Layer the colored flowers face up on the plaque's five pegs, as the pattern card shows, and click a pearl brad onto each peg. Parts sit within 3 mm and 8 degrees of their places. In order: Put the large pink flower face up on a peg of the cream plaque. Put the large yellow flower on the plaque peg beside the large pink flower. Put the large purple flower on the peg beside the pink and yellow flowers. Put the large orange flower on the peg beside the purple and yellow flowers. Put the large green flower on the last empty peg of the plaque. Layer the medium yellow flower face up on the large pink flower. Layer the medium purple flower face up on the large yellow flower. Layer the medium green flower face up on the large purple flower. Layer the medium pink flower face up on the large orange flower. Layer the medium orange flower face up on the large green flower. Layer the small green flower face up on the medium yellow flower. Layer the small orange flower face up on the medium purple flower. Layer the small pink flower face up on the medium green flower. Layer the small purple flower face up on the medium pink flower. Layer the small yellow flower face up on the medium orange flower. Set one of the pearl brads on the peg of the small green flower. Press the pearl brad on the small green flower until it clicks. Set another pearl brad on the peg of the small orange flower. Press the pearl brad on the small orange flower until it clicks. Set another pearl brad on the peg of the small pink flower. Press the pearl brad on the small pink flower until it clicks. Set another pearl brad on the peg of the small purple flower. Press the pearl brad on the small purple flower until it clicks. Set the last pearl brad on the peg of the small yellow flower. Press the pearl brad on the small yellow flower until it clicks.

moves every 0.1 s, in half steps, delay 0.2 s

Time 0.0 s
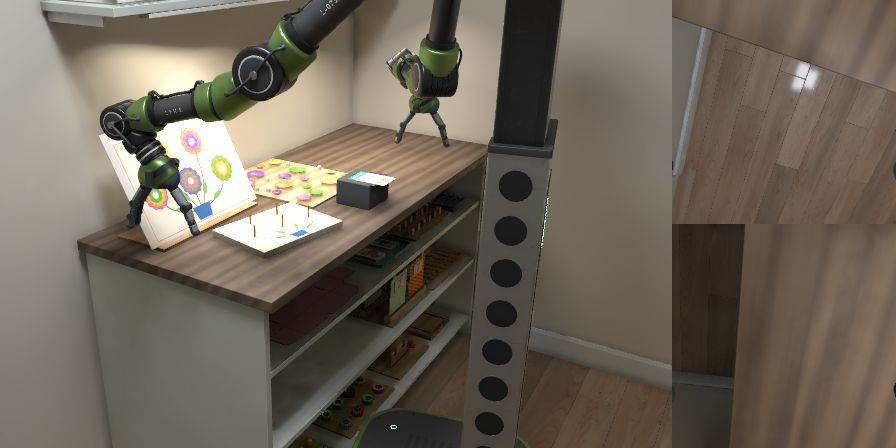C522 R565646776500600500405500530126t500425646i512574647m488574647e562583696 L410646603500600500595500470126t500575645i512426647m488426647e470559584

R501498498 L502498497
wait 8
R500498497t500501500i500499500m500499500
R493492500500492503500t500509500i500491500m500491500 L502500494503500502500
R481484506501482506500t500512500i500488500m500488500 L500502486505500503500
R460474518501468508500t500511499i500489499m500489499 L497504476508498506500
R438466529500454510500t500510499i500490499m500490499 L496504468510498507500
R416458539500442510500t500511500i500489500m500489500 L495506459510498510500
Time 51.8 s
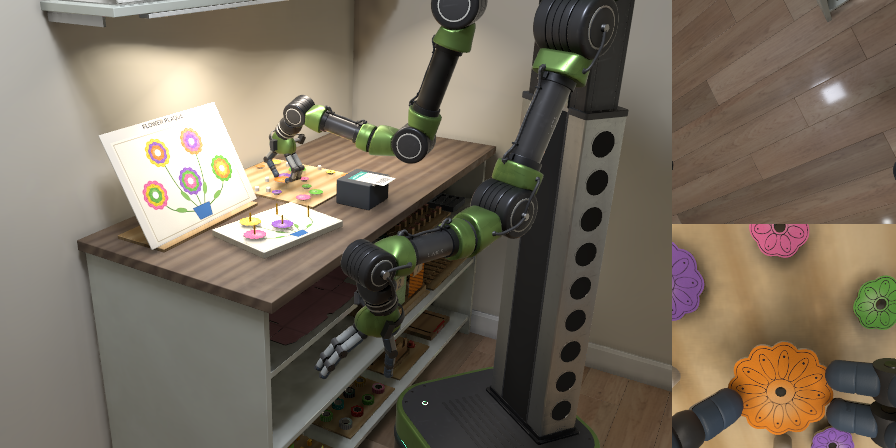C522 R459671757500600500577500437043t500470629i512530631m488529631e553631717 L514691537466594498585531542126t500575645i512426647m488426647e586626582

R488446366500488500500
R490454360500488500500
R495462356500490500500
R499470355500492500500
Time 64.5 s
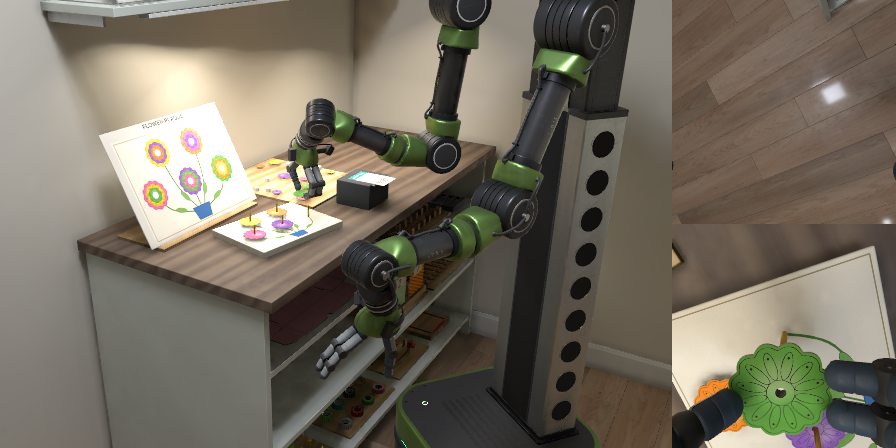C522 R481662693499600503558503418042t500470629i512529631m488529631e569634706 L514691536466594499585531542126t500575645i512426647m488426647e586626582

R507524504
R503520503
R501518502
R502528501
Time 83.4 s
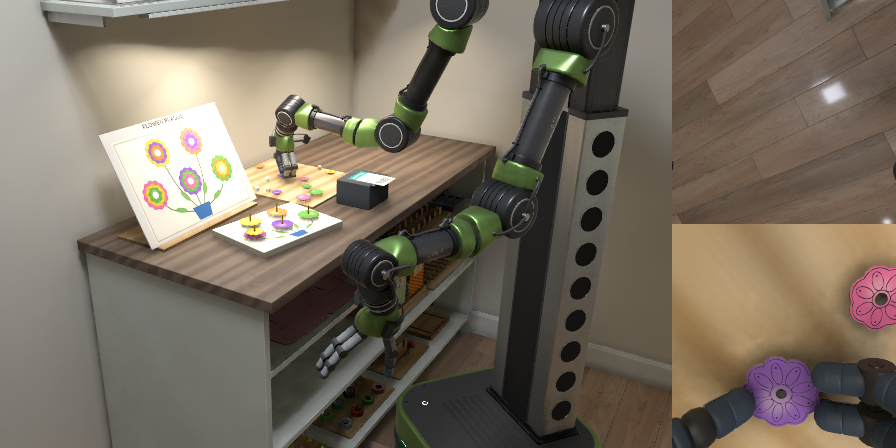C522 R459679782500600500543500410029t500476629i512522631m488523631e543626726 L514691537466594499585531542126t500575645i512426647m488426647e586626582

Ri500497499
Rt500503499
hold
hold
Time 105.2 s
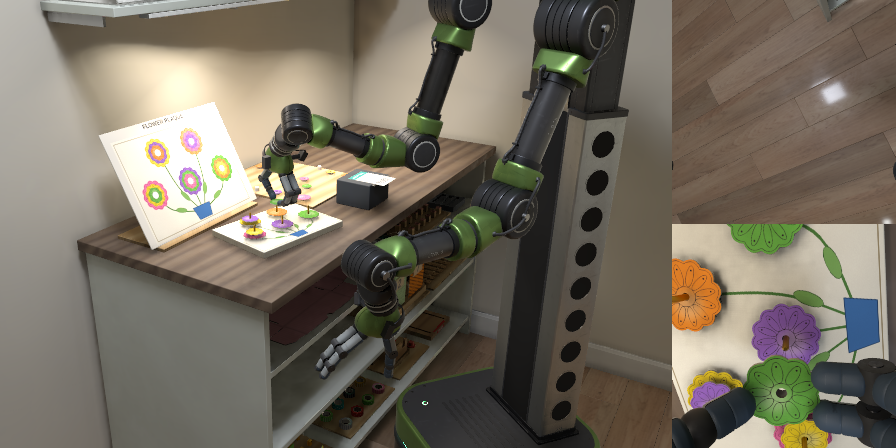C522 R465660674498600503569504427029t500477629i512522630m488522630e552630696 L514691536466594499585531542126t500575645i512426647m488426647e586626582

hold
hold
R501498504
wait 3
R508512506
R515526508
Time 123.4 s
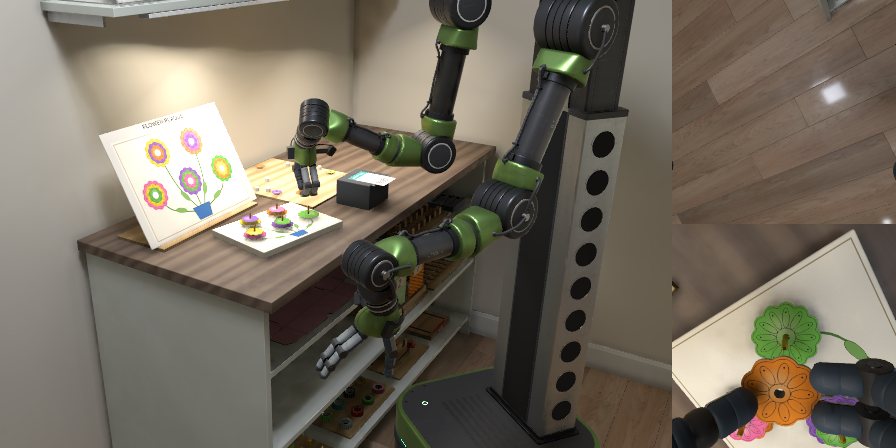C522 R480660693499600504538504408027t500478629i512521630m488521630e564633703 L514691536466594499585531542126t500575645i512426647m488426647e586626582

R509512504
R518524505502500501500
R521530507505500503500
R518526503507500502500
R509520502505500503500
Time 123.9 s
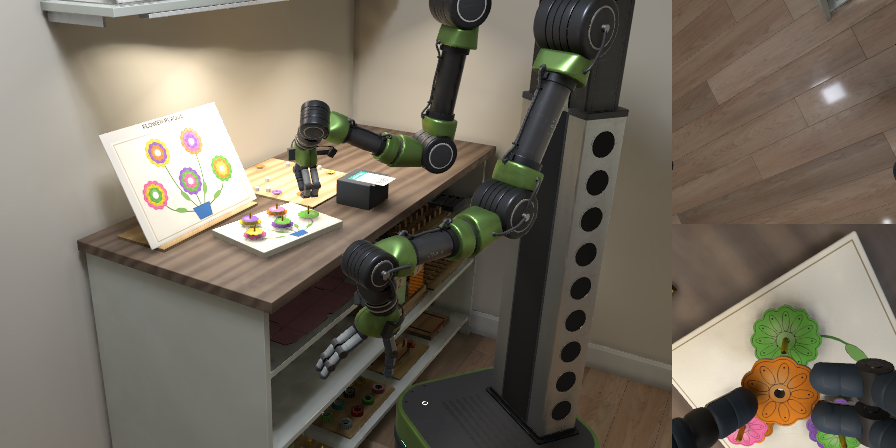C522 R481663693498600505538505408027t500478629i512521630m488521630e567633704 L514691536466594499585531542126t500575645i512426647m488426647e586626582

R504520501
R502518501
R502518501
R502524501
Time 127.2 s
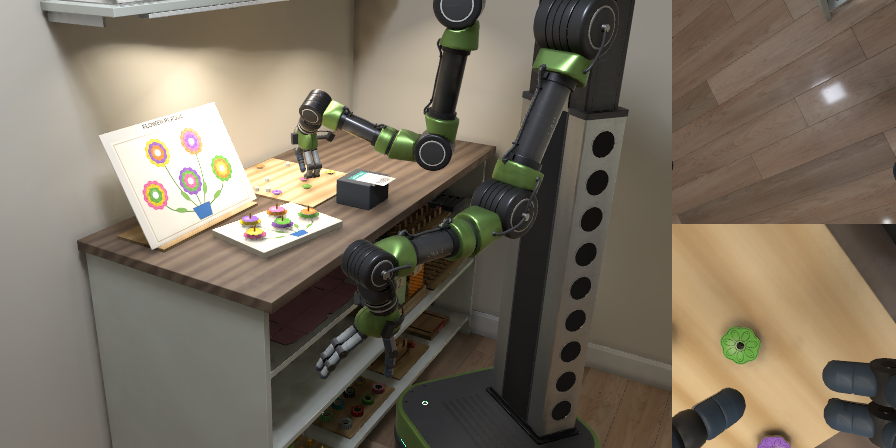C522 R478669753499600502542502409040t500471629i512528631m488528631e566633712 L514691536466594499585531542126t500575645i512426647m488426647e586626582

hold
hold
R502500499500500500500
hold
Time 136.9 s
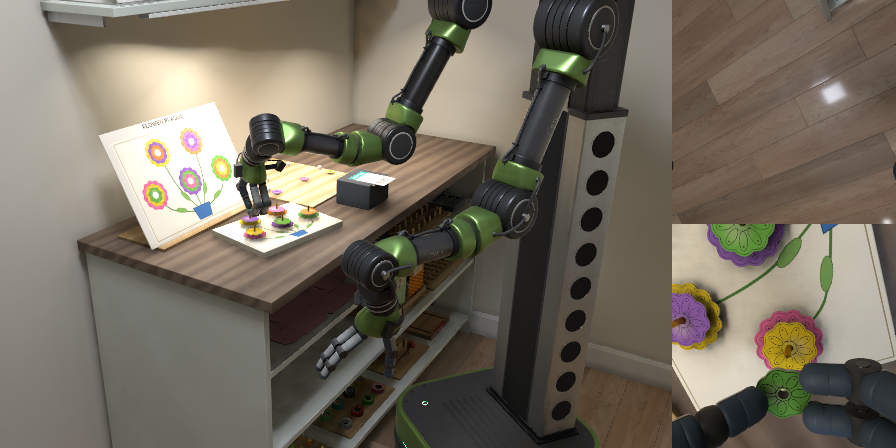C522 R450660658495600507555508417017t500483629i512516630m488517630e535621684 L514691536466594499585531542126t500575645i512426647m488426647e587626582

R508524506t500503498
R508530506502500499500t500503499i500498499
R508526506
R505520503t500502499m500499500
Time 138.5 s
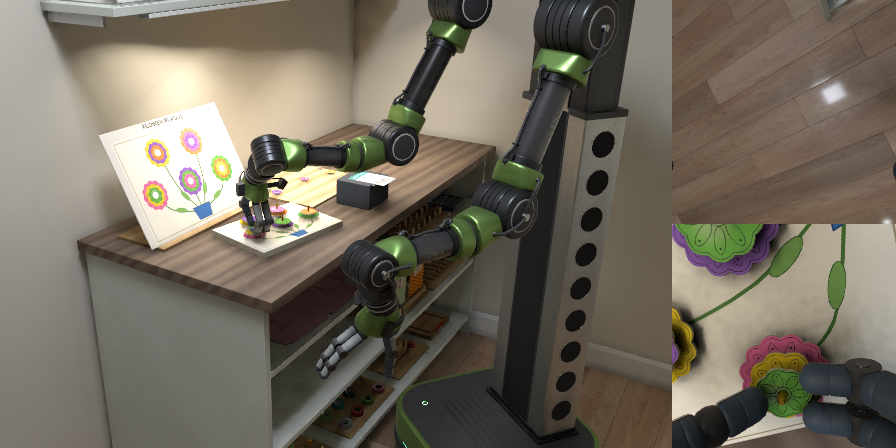C522 R451672658496600508556509417017t500483629i512516630m488517631e537622685 L514691536466594499585531542126t500575645i512426647m488426647e586626582

R502496501t500501500i500500501m500500501
R502494501t500498500i500502500m500502500
R501488502t500497500i500503500m500503500
R502472506t500495500i500505500m500505500
R502456514498502501500t500495500
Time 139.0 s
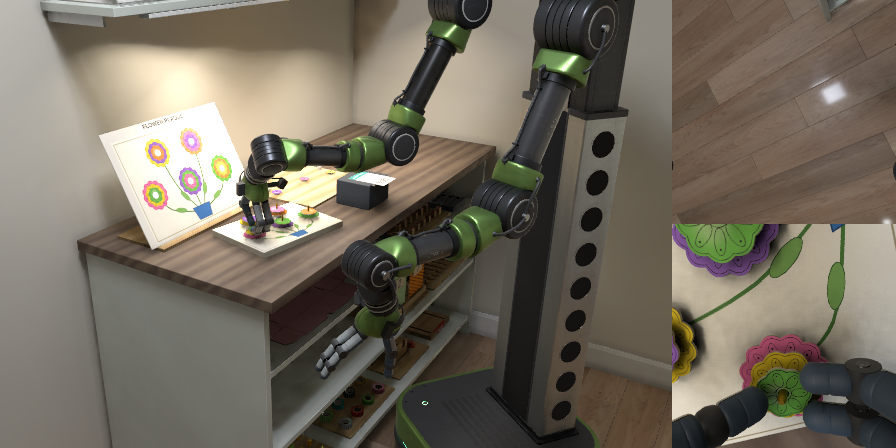C522 R451672658496600508556509417018t500482629i512517631m488518631e537622685 L514691536466594499585531542126t500575645i512426647m488426647e586626582

R503448547498504501500i500503500m500503500
R503450584498506501500
R501456624498508501500
R500462649498508499500
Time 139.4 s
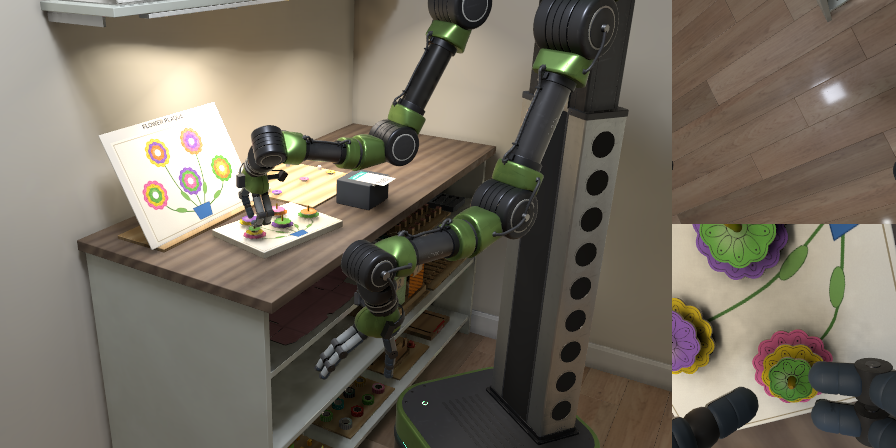C522 R451665662496600507554508417028t500477629i512522631m488522631e538623687 L514691536466594499585531542126t500575645i512426647m488426647e586626582

R499470662498508499500
R499476666499506498500
R497482667500506500500
R495486668500506500500
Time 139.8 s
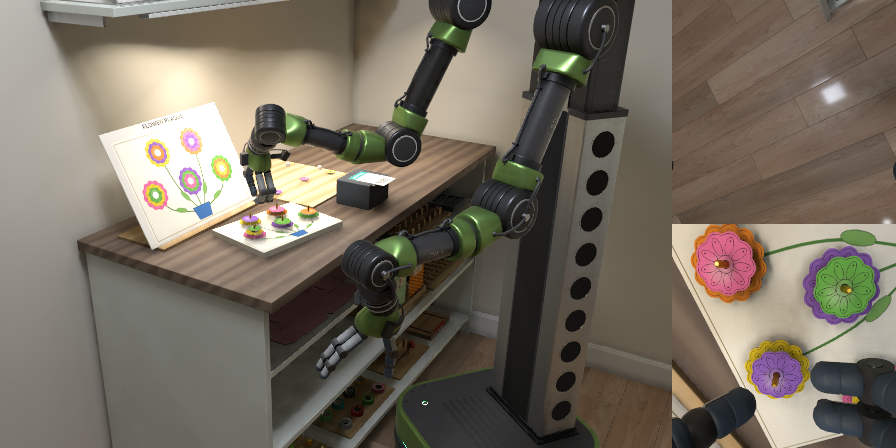C522 R451659686496600505551506414029t500477629i512522631m488522631e541626697 L514691536466594499585531542126t500575645i512426647m488426647e586626582

R492492666
R492496666500504500500
R490502667500504500500
R488504667500506500500
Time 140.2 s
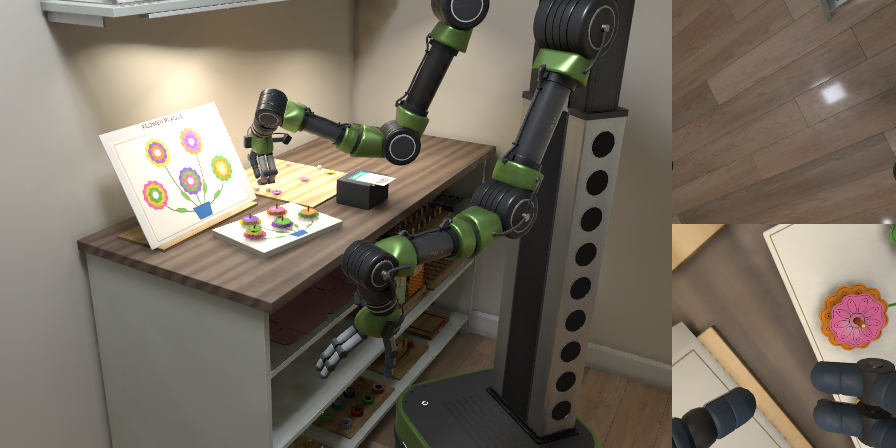C522 R449657714497600505548505413029t500477629i512522631m488522631e542627706 L514691536466594499585531542126t500575645i512426647m488426647e586626582

R486508668
R486512666500504500500
R484516666500504500500
R483520664
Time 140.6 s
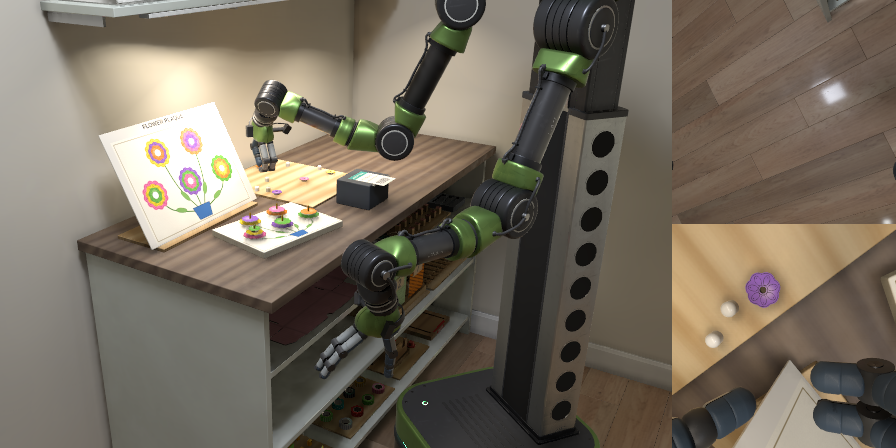C522 R447658742498600504546505411029t500477629i512522631m488522631e538626714 L514691536466594499585531542126t500575645i512426647m488426647e586626582

R481524663500504500500
R480528661
R478534660500504500500
R477538656
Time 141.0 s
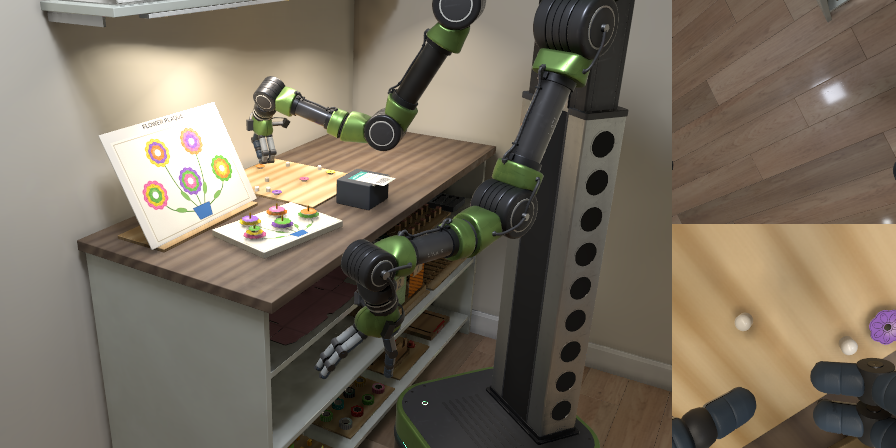C522 R444662769499600503544503410029t500477629i512522631m488522631e532621725 L514691537466594499585531542126t500575645i512426647m488426647e586626582

R478540643500502500500
R480540624
R484538592498502501500
R490532561
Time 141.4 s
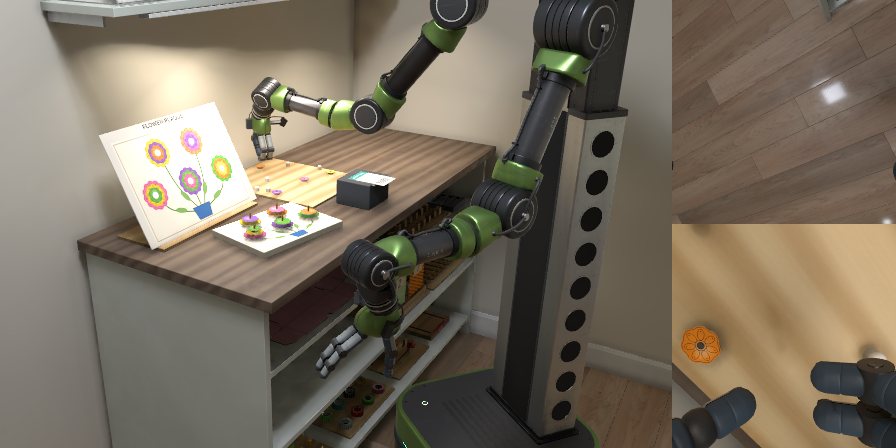C522 R439669795500600502543502410029t500477629i512522631m488522631e523611738 L514691537466594499585531542126t500575645i512426647m488426647e586626582

R494520531
hold
R501502502
hold
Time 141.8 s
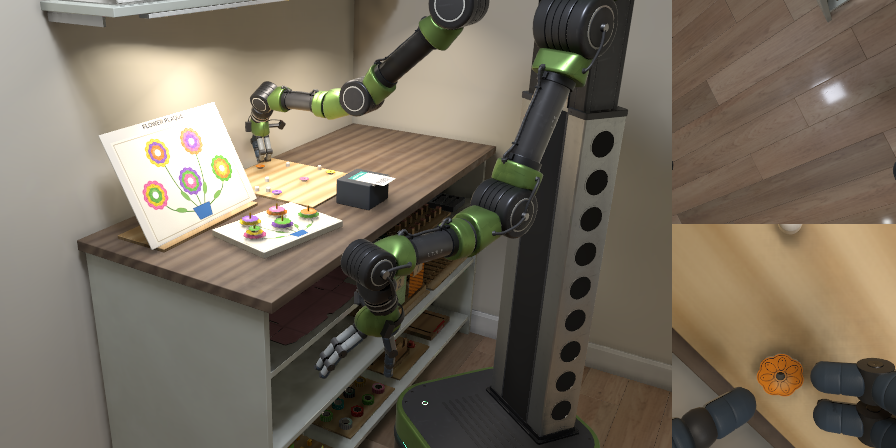C522 R437674805500600501542501409029t500477629i512522631m488522631e518605744 L514691537466594498585531542126t500575645i512426647m488426647e586626582

hold
hold
R502510499
R503522497
R503526497
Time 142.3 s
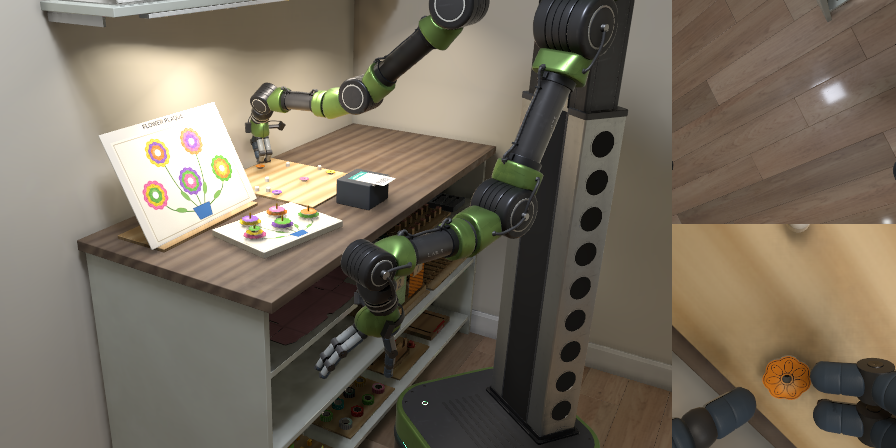C522 R437675805499600502542502409029t500477629i512522631m488522631e518605744 L514691537466594498585531542126t500575645i512426647m488426647e586626582

R503518497
R502508499
hold
hold
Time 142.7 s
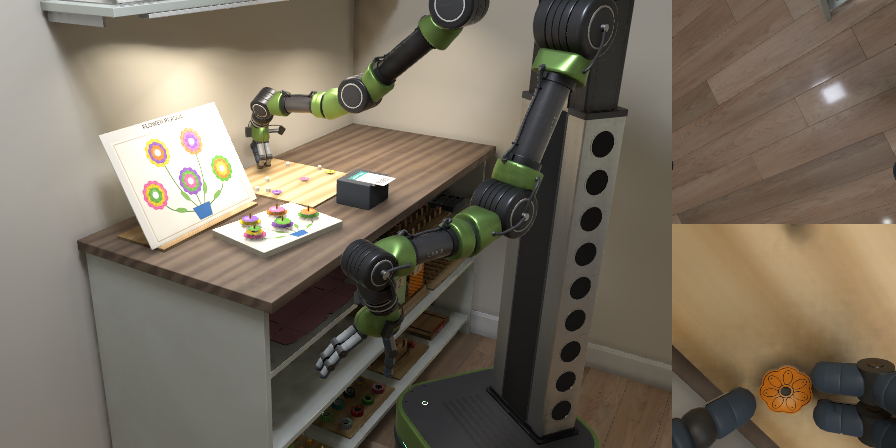C522 R437679805499600501542502409029t500477629i512522631m488522631e517604744 L514691537466594498585531542126t500575645i512426647m488426647e586626582

hold
hold
hold
R503496497
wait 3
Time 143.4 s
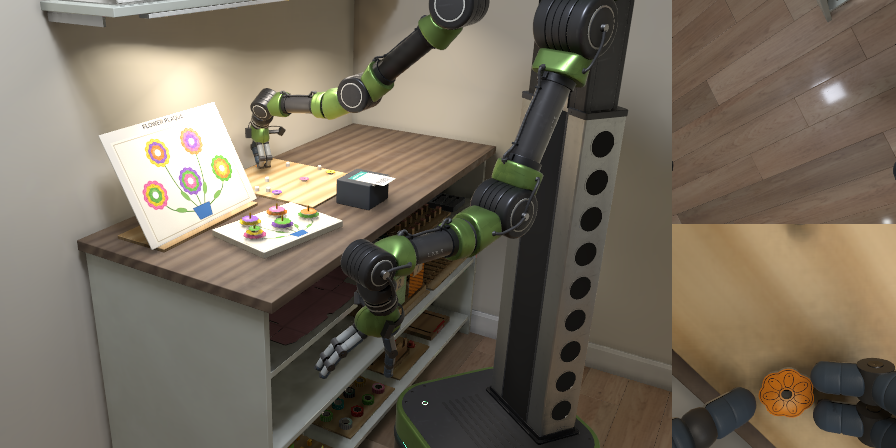C522 R437679805499600502542502409029t500477629i512522631m488522631e517604744 L514691537466594498585531542126t500575645i512426647m488426647e586626582

Rt500504500i500496500m500495500
Rt500510500i500495500
Rt500505501i500495500m500495500
Rt500505500i500495500m500495500
Rt500501500i500499500m500499500
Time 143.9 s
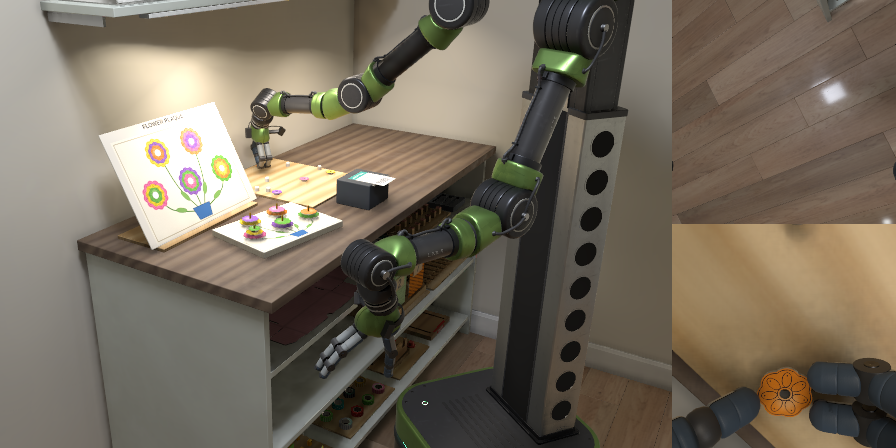C522 R437679805499600502542502409019t500483629i512519631m488519631e517604744 L514691537466594498585531542126t500575645i512426647m488426647e586626582

Rt500502499i500499499m500499499
Rt500504497i500498498m500498498
Rt500504498
Ri500497499m500497499
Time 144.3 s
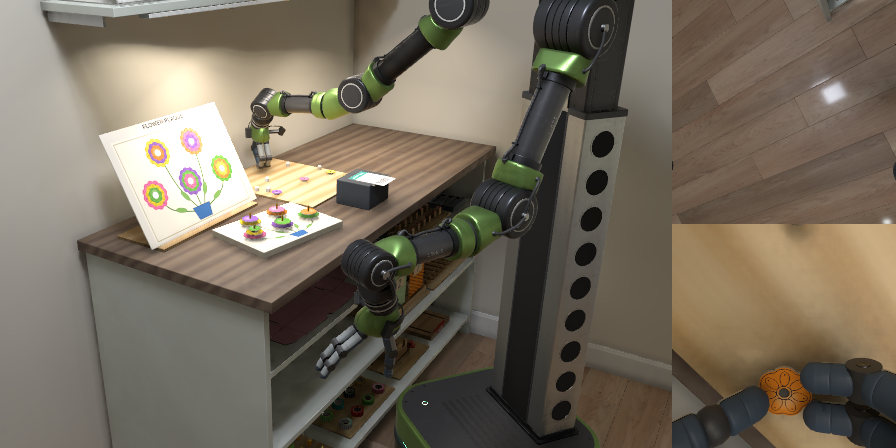C522 R437679805499600502542502409017t500484630i512517631m488517631e517604744 L514691537466594498585531542126t500575645i512426647m488426647e586626582

Rt500505498m500496499
hold
hold
R505480495500498500500
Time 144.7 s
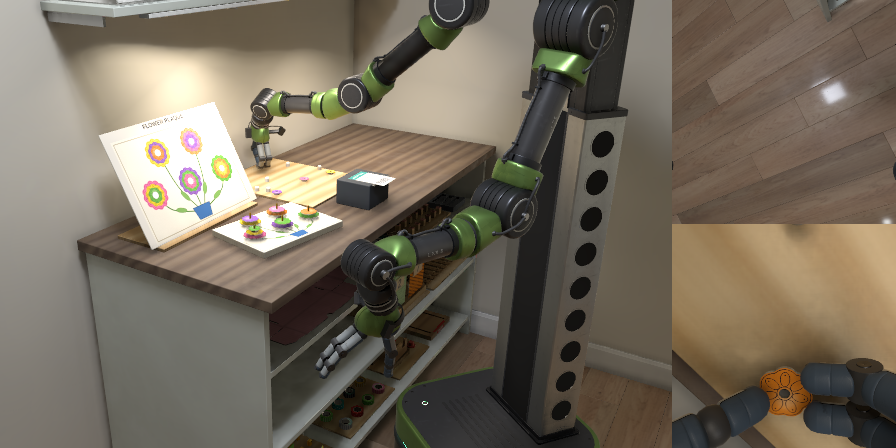C522 R437679805499600502542502409016t500484629i512517631m488517631e517604744 L514691537466594498585531542126t500575645i512426647m488426647e586626582

R508464483502494501500
R516452454502488501500
R526450420502482501500i500497499m500498499
R535452387502480501500t500502499i500497499m500498499
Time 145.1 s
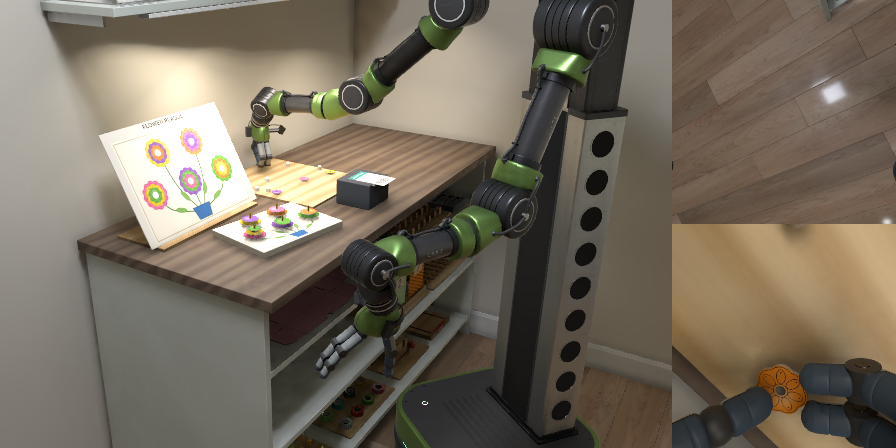C522 R438676804499600502544502410010t500488628i512515630m488514630e521608742 L514691537466594498585531542126t500575645i512426647m488426647e586626582

R533460387500482500500t500498502i500501501m500501501
R522476421500488500500t500500501i500500501m500499501
R511488464t500498502i500501501m500501501
Rt500501500i500499500m500499500
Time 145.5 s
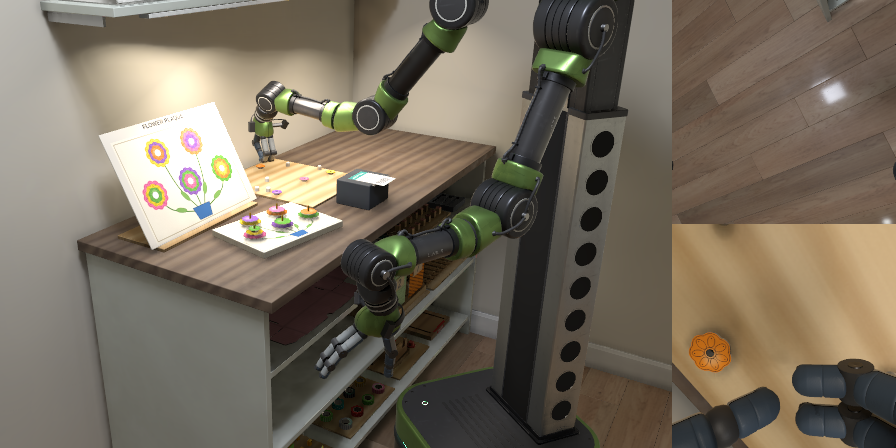C522 R443668787498600503553504415008t500488628i512514630m488513630e531619731 L514691536466594499585531542126t500575645i512426647m488426647e586626582

Rt500499501
Ri500498500m500499500
Rt500497500i500501500m500501500
R489502528500506500500t500489500i500510500m500510500
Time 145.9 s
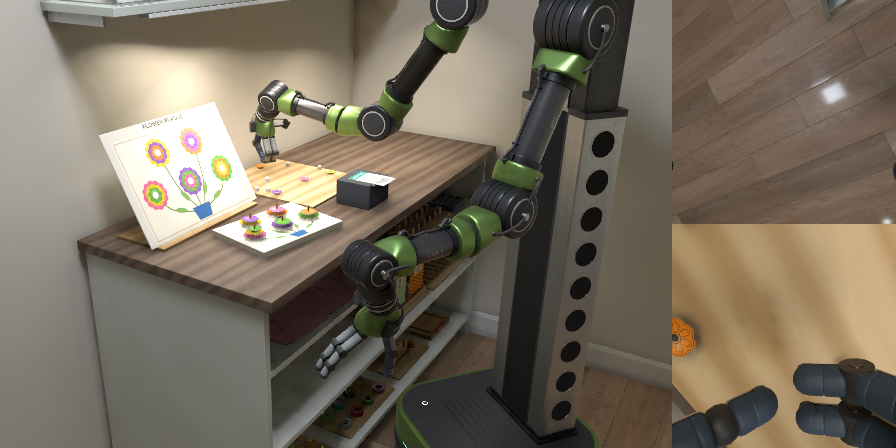C522 R443668785498600503554504416008t500488629i512513630m488513630e531619730 L514691537466594498585531542126t500575645i512426647m488426647e586626582

R471512568498516501500
R464524603498522501500
R472534616498522499500
R488530591498516501500
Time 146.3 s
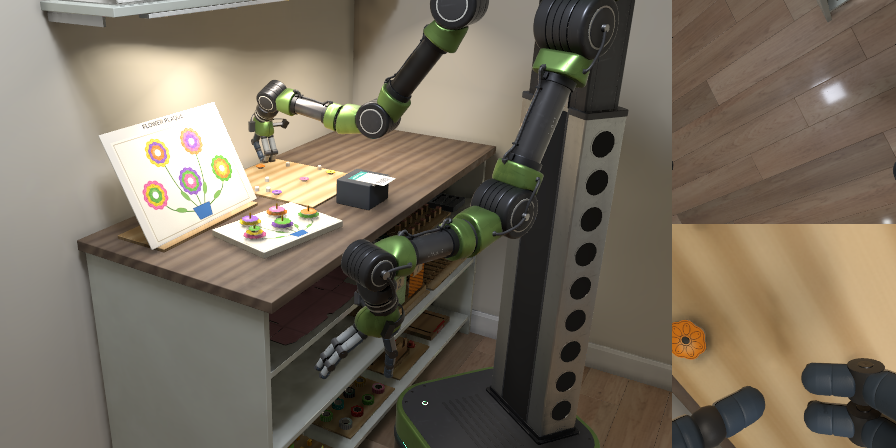C522 R440669791499600503550503413026t500478629i512521630m488521630e525614736 L514691536466594499585531542126t500575645i512426647m488426647e586626582

R498516552500508500500
hold
hold
hold
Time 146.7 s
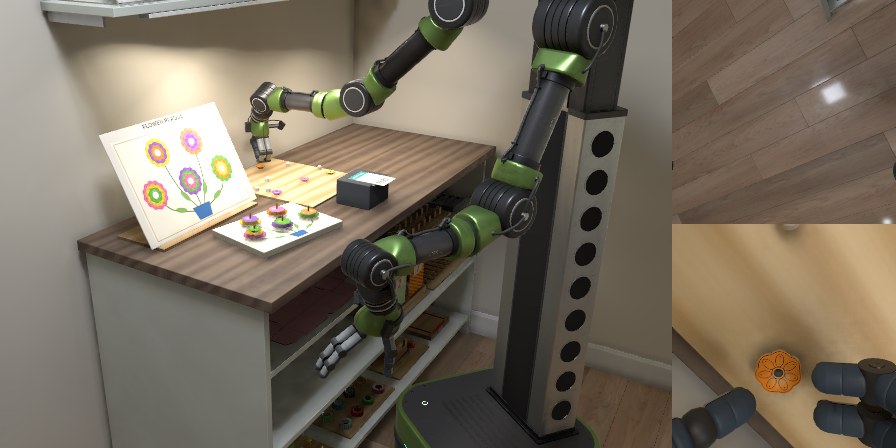C522 R437674805499600501542501409029t500477629i512523630m488522630e519605744 L514691537466594498585531542126t500575645i512426647m488426647e586626582

hold
hold
hold
hold
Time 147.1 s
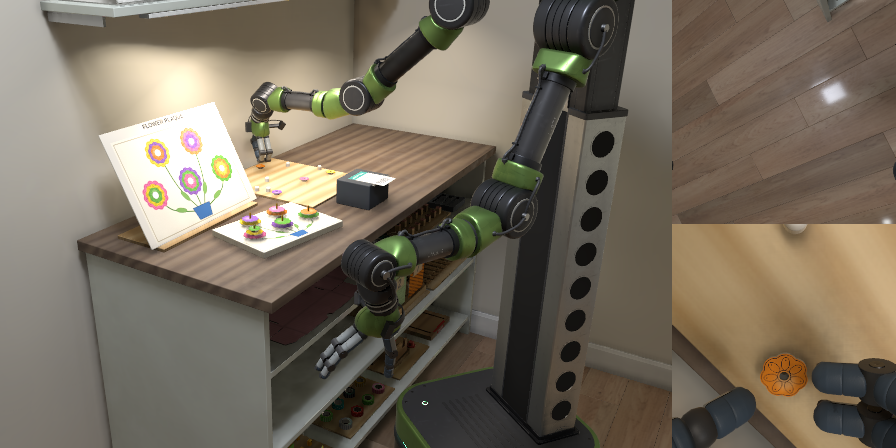C522 R437674805499600502542502409029t500477629i512523630m488522630e519605744 L514691537466594499585531542126t500575645i512426647m488426647e586626582

R502498499
hold
hold
hold
R502512499
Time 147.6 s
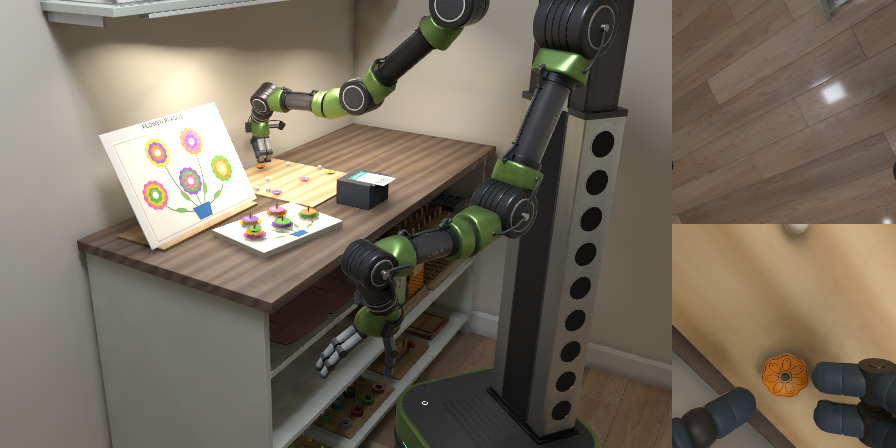C522 R437674805499600502542502409029t500477629i512523630m488522630e518605744 L514691537466594498585531542126t500575645i512426647m488426647e586626582

R504524499
R504528499
R504520499
hold
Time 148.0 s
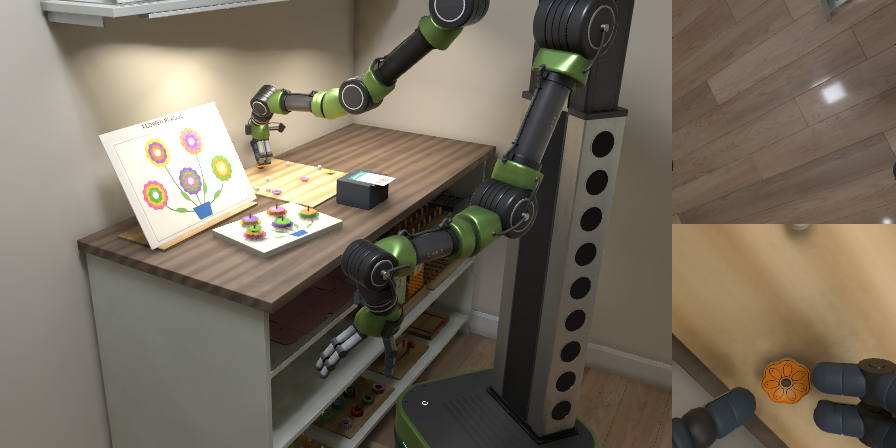C522 R437678805499600502542502409029t500477629i512523630m488522630e518604744 L514691537466594498585531542126t500575645i512426647m488426647e586626582

hold
hold
hold
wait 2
R503496497
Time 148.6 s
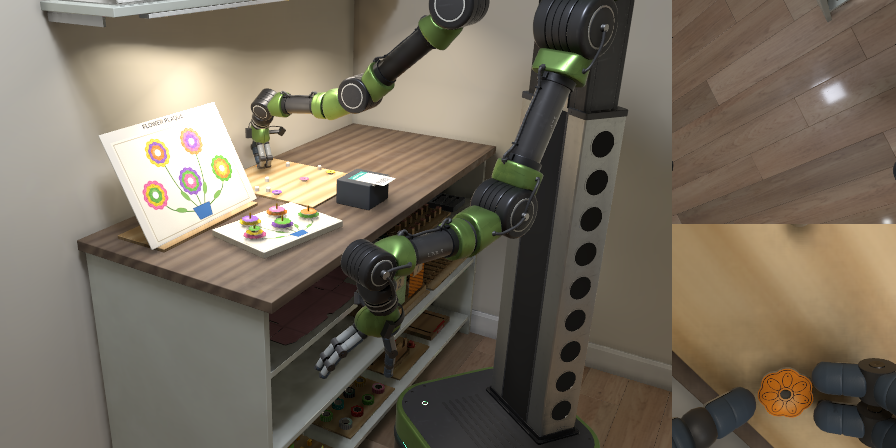C522 R437679805499600502542502409029t500477629i512523630m488522630e518604744 L514691537466594498585531542126t500575645i512426647m488426647e586626582

hold
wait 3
Rt500508500i500492500m500492500
Rt500501500i500499500m500499500
Rt500503498i500498499m500498499
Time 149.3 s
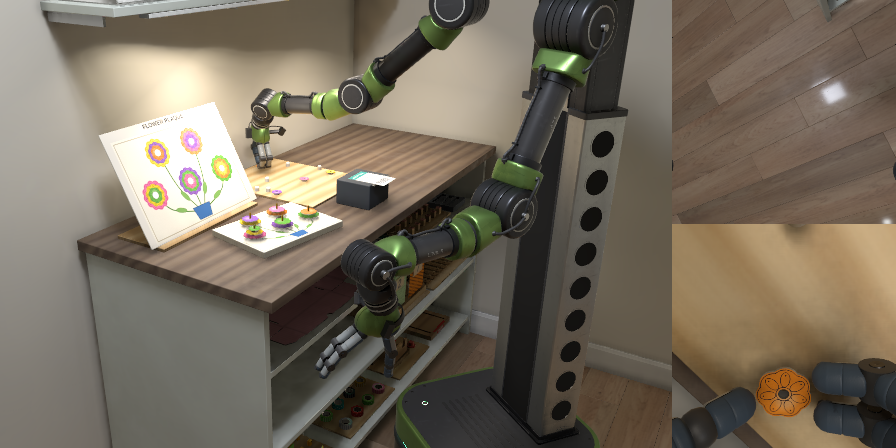C522 R438679805499600502542502409029t500477629i512523630m488522630e518604744 L514691537466594498585531542126t500575645i512426647m488426647e586626582

Rt500505500i500495500m500495500
Rt500504501i500496501m500496501
Rt500504501i500496501m500496501
Rt500501499i500499499m500500499
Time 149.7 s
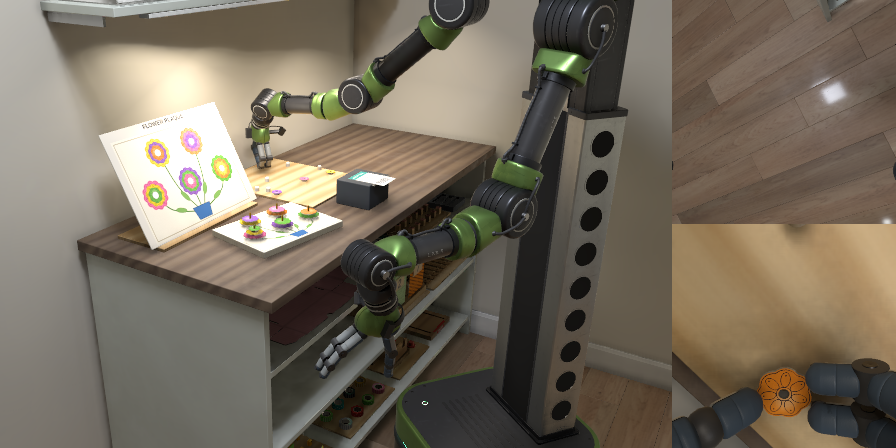C522 R438679805499600502542502409018t500482629i512518630m488517630e518604744 L514691537466594498585531542126t500575645i512426647m488426647e586626582

Rt500503497i500498498m500498498
Rt500505496i500497497m500497497
Rt500505497i500497498m500497498
Ri500496499m500496499
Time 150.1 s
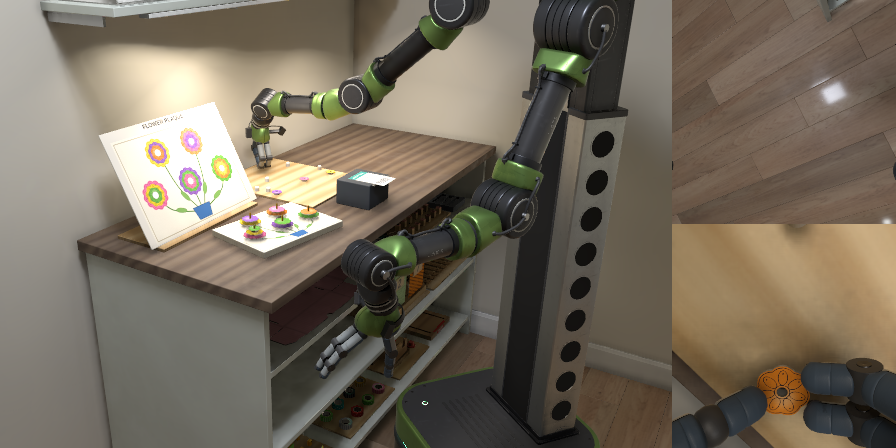C522 R438679805499600502542502409018t500482629i512518631m488517630e518604744 L514691537466594498585531542126t500575645i512426647m488426647e586626582

hold
hold
R505480495500498500500
R506464486501494502500
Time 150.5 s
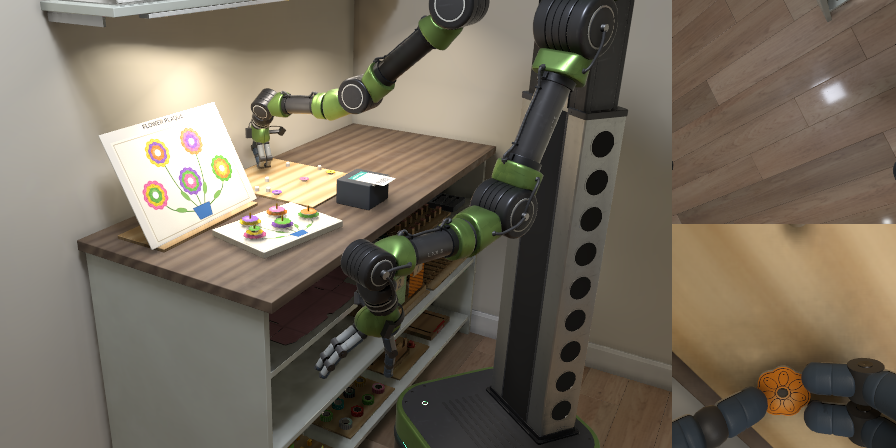C522 R438679805499600502542502409018t500483629i512518631m488517631e518604744 L514691537466594498585531542126t500575645i512426647m488426647e586626582

R516452454501488502500
R526450420502484501500
R534452385502480501500
R537454363502478499500
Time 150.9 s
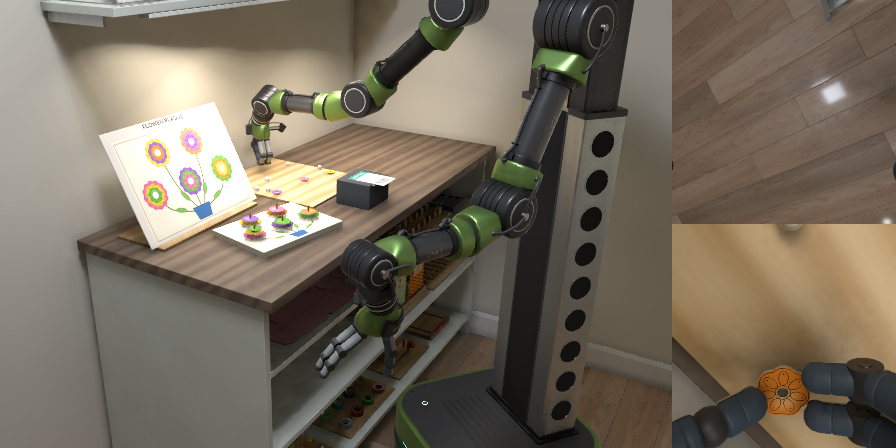C522 R439674801498600502546503411018t500483629i512518631m488517631e523611739 L514691537466594498585531542126t500575645i512426647m488426647e586626582

R537460351500478500500
R534464347500480500500
R532468346500480500500
R529470344500480500500
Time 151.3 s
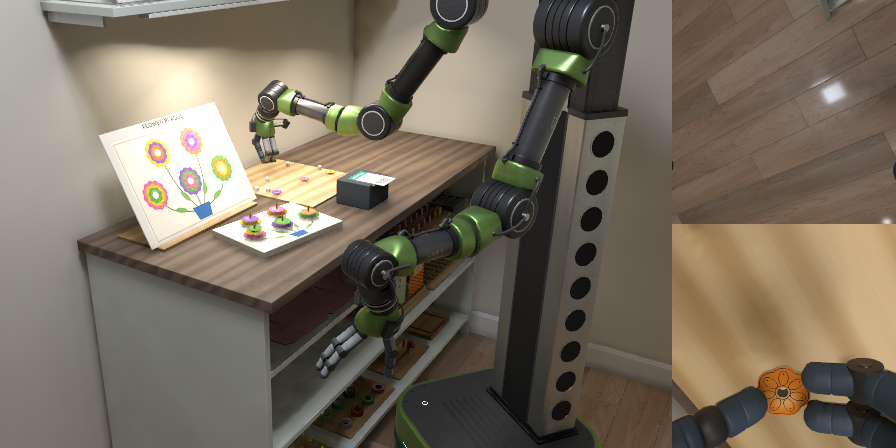C522 R444667779498600503556504417018t500483629i512518631m488517631e535623726 L514691536466594498585531542126t500575645i512426647m488426647e586626582

R525472344500482500500
R523474342500482500500
R518478341500484500500
R514480342500484500500
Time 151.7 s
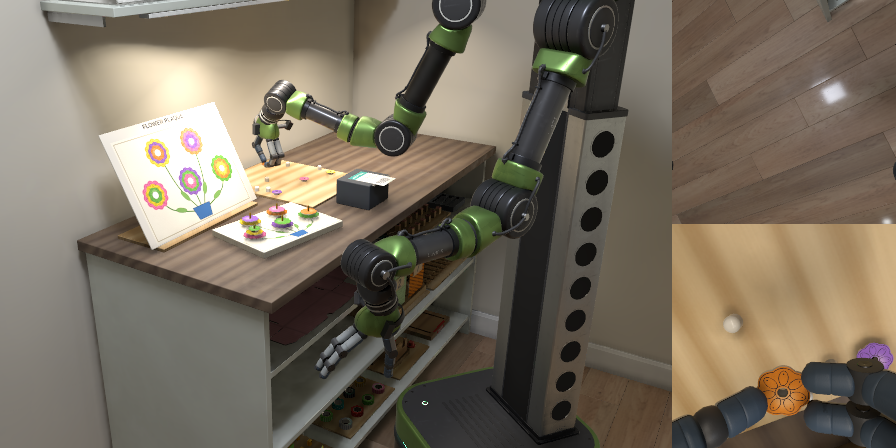C522 R449662754497600504565505424018t500483629i512518631m488517631e544628716 L514691537466594498585531542126t500575645i512426647m488426647e586626582

R510482342500484500500
R506484343500484500500
R500488342498484501500
R496490343498484501500
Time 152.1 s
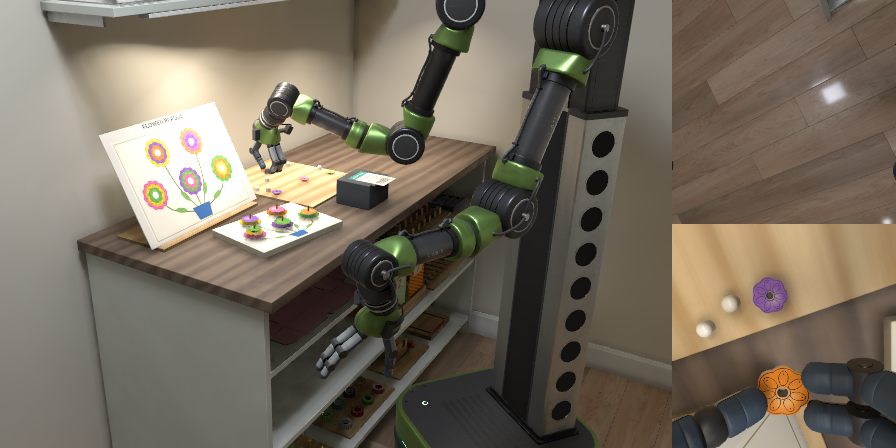C522 R451659727496600504572506431018t500483629i512518631m488517631e548630709 L514691536466594499585531542126t500575645i512426647m488426647e586626582

R490494343499484502500
R484498345501486502500
R477504357501486502500
R476510376501488502500t500504498i500495497m500496497
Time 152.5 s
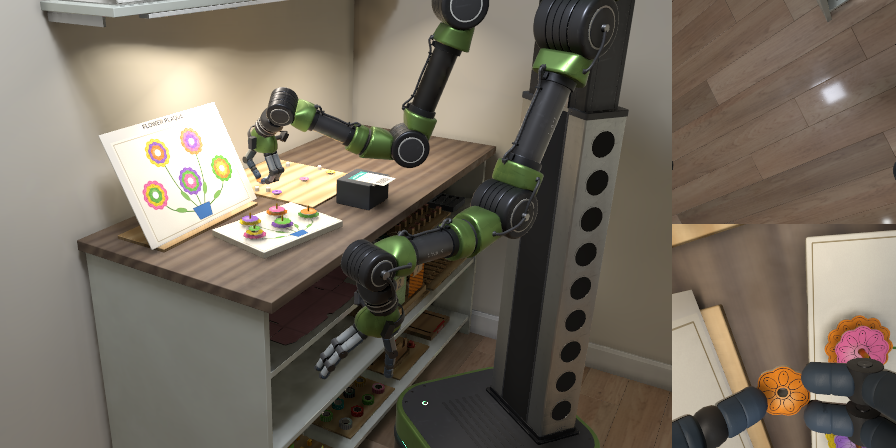C522 R450657701495600504578507437018t500483629i512518631m488517631e547629702 L514691536466594499585531542126t500575645i512426647m488426647e586626582

R478514406501490502500
R482516436501492502500
R488512466
hold
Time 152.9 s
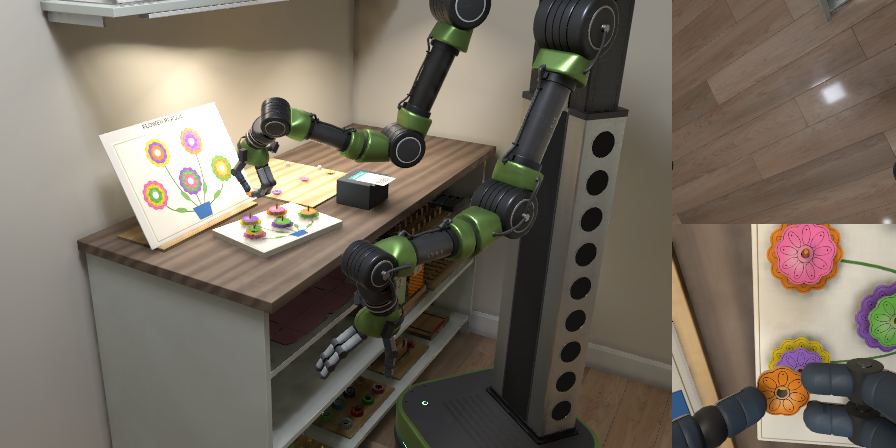C522 R446659681494600505582508443018t500482629i512517630m488517630e542627696 L514691536466594499585531542126t500575645i512426647m488426647e586626582

hold
hold
hold
hold
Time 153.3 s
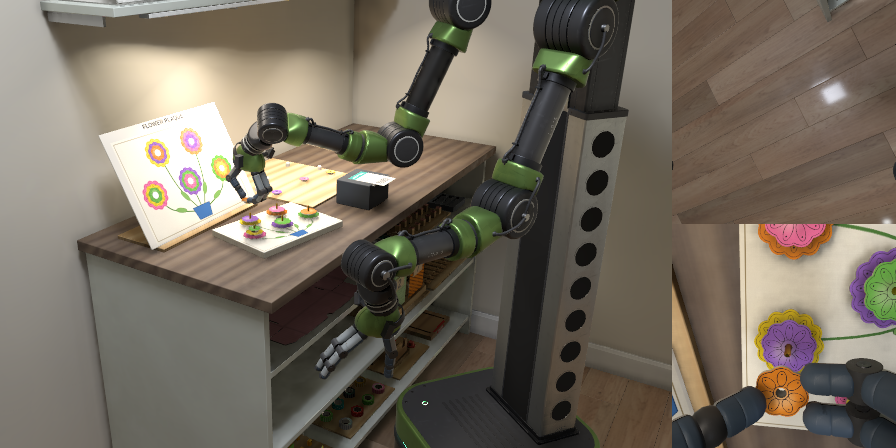C522 R445660678493600505582508444018t500482629i512517630m488517630e542626695 L514691536466594499585531542126t500575645i512426647m488426647e586626582

hold
R501500504
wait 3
R505512505i500497498m500497499
R508524506501500498500t500504499i500497499m500498500
R510528506t500503499i500498499
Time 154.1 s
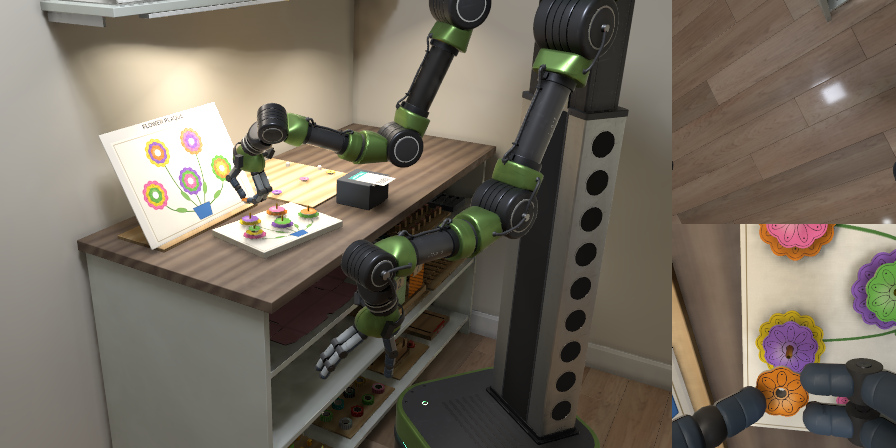C522 R445661678493600505582508444018t500482629i512517630m488517630e542626695 L514691536466594499585531542126t500575645i512426647m488426647e586626582

R507524504501500498500
R505520503501500498500
R502518501m500499499
R502518501
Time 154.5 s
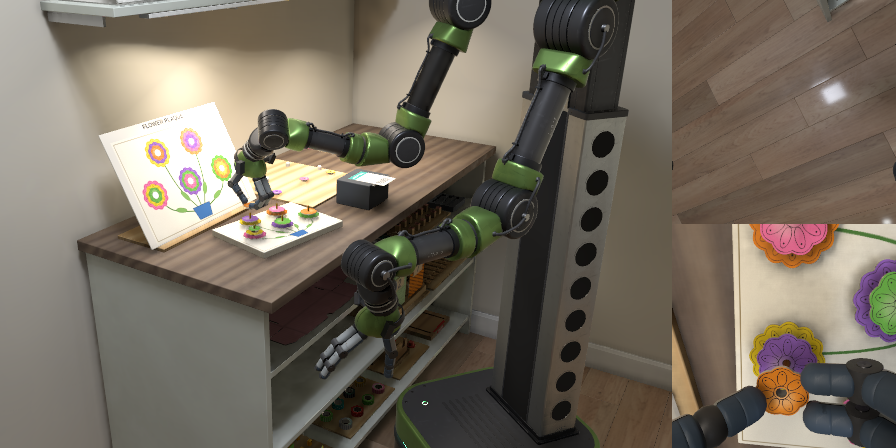C522 R446665679495600506583507444018t500482630i512517630m488517630e543627696 L514691536466594499585531542126t500575645i512426647m488426647e586626582

R502518501t500502499m500499500
R502524501
R502530501
R502524501
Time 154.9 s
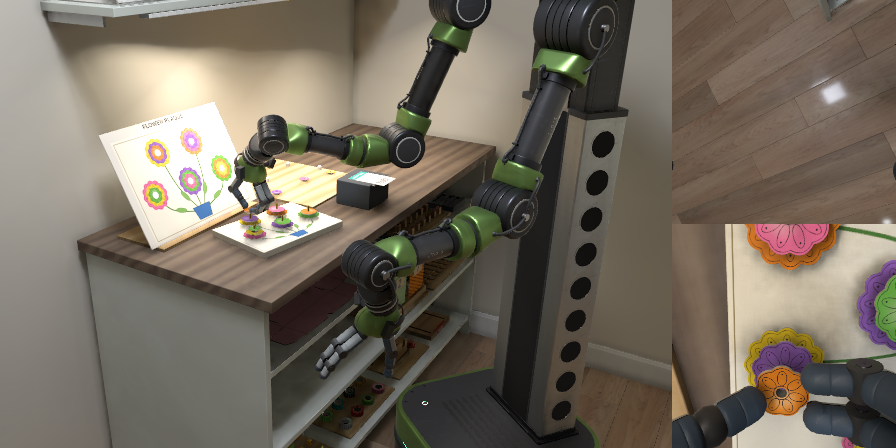C522 R446669679496600506583507444018t500482630i512517630m488517630e543627696 L514691536466594499585531542126t500575645i512426647m488426647e586626582

hold
Ri500499499
hold
hold
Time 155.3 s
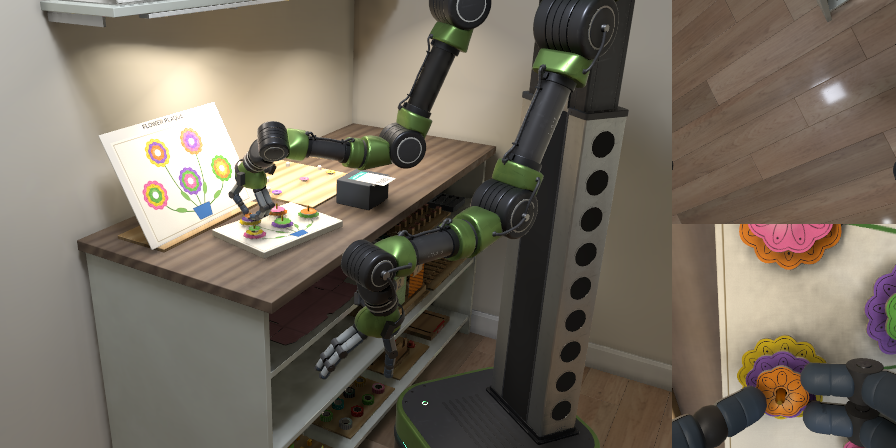C522 R446672679495600506583507444018t500482629i512517630m488517631e544627696 L514691536466594499585531542126t500575645i512426647m488426647e586626582

Rt500501500i500499500
R500496500t500500501i500500501m500499500
R500494500t500498500i500502500m500502500
R501488502t500496500i500503500m500504500
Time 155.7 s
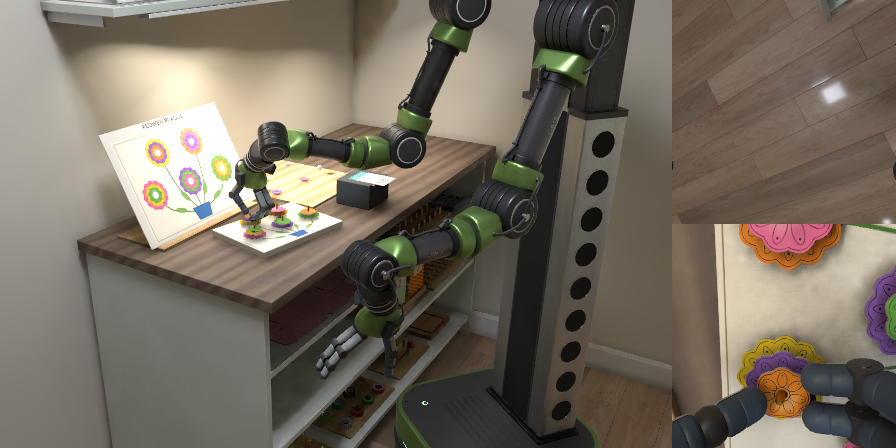C522 R446672679495600506583507444018t500482630i512517630m488516630e544627696 L514691536466594499585531542126t500575645i512426647m488426647e586626582

R503474503497502503500t500494500i500505500m500506500
R506456513495506504500t500496500
R511446540494514502500
R519446576496522499500
